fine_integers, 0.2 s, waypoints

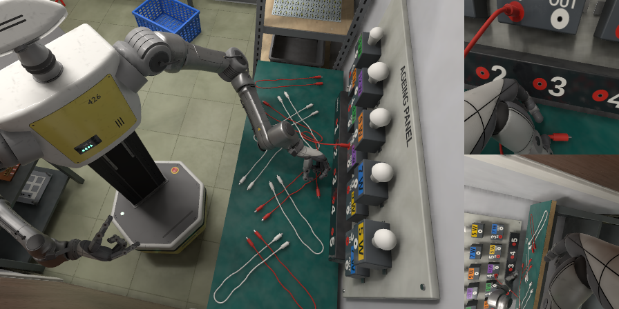R 294 -151 928, 3 97 22, 86 8 -50, 74, tips 9 -10 133, 17 112 134, 7 47 80, -10 43 71. L 609 486 845, 58 -34 -74, -51 -86 0, 11, tips 17 -31 122, 18 -70 124, 7 -47 80, -11 -43 71. Base. Camera 691 -6 1868, -34 29 -90, 69 72 -2
29382,-15084,92805,-12306,-6702,-8971,7371,873,-1018,13299,1685,11229,13387,663,4717,8006,-1046,4312,7120,60888,48556,84491,26672,-7331,10286,1082,1654,-3141,12206,1789,-7020,12391,699,-4665,7997,-1061,-4349,7136,0,0,0

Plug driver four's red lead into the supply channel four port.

29434,-15071,92790,-12302,-6699,-8972,7391,877,-993,13309,1683,11231,13386,655,4748,8001,-1027,4330,7151,62094,48013,83784,26715,-7260,10216,1130,1673,-3157,12201,1789,-7037,12371,696,-4677,8018,-1061,-4298,7098,23,25,0
